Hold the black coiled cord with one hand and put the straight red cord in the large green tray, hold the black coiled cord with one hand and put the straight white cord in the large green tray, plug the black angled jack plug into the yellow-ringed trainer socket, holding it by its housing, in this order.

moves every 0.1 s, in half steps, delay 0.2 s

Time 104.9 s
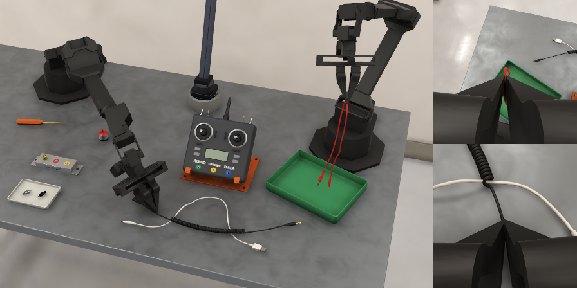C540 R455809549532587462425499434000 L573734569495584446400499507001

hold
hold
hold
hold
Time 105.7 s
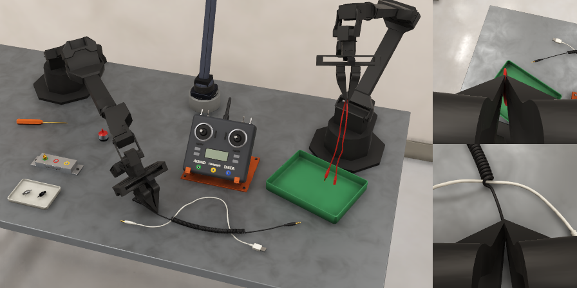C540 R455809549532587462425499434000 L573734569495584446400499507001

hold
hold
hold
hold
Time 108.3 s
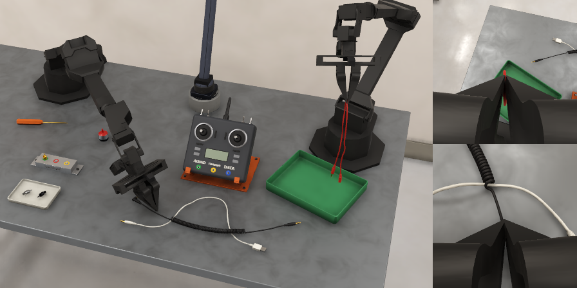C540 R455807549532587462425499434000 L573734569495584446400499507001

hold
R510424486487500494518
hold
hold
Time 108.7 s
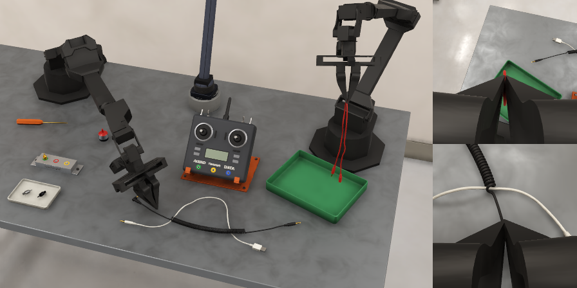C540 R455806549532587462425499434004 L573734569495584446400499507001

R512426489488500492500
hold
hold
R512434489
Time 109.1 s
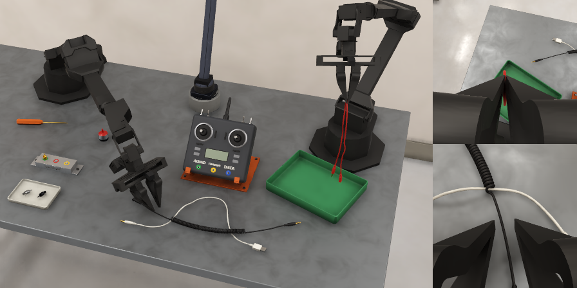C540 R455805549532587462425499434018 L573734569495584446400499507001

R516456488490498493500
R521478485490496493500
R524486482488494490500
R526494483488492490500
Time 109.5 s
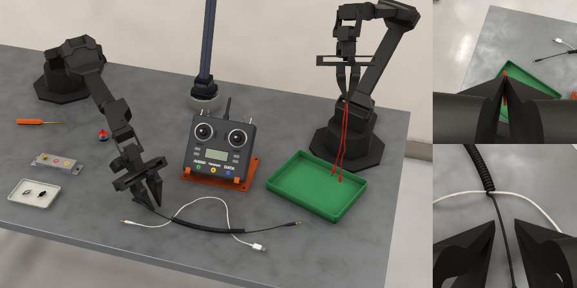C540 R456804548533586461425499434018 L573734569495584446400499507001

R521500485492494493500
R514502487
R511500491
R509492492495500496482
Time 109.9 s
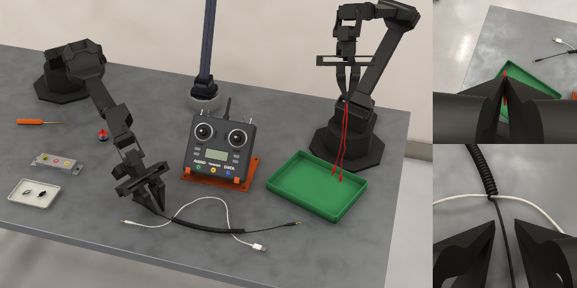C540 R458809547536584460427499432018 L573734569495584446400499507001

R508488494
hold
hold
hold
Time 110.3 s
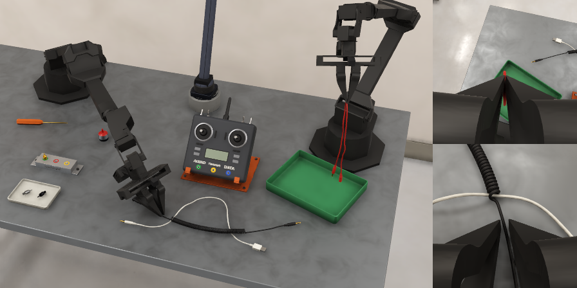C540 R459810548537584460427500431001 L573734569495584446400499507001

hold
L506520500
L509544498500500500500
L509564496
L501574488502500499500
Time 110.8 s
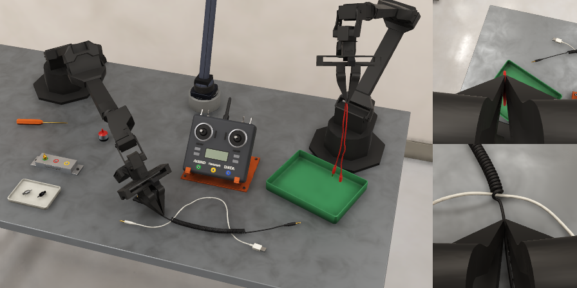C540 R459810547537584460427500431001 L573736569495584446400499507001

L481580472505500497500
L461584455507500498500
L445588446509500498500
L435590445509500498500
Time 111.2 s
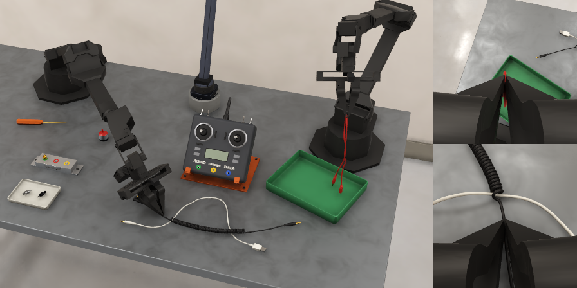C540 R459810547537584460427500431001 L573748566496585448400500507001

L431590459507502498500
L430590477507502498500
L428588504505502497500
L430588527505502497500
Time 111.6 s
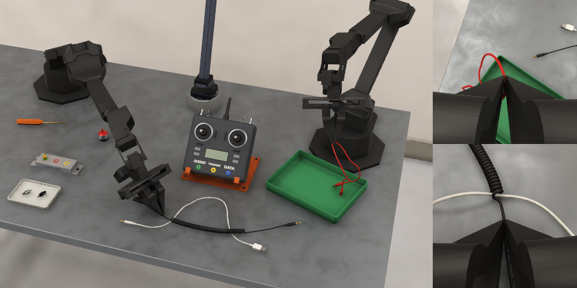C540 R459810547537584460427500431001 L563763559498588453400500505001

L433586545505504497500
L441586553505504497500
L462582560505504497500
L483580566505504497500
